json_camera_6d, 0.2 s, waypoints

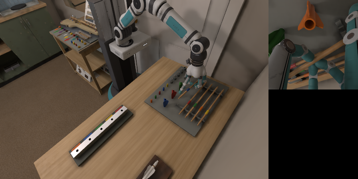R 361 -21 825, 15 78 61, 70 35 -62, 4, tips 0 -10 131, 96 -31 142, 6 8 132, -6 8 131, -101 -33 140. Base. Camera 718, -11 -64 -76
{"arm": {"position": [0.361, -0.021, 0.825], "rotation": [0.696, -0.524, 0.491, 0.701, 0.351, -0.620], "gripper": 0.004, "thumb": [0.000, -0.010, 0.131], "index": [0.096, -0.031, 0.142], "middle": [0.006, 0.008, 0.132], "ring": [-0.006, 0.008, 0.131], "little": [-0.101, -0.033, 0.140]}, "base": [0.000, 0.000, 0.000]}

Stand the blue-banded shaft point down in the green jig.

{"arm": {"position": [0.343, -0.034, 0.793], "rotation": [0.715, -0.522, 0.466, 0.680, 0.362, -0.638], "gripper": 0.000, "thumb": [0.000, 0.004, 0.118], "index": [0.100, -0.033, 0.140], "middle": [-0.002, -0.004, 0.120], "ring": [0.002, -0.003, 0.121], "little": [-0.101, -0.033, 0.139]}, "base": [0.000, 0.000, 0.000]}
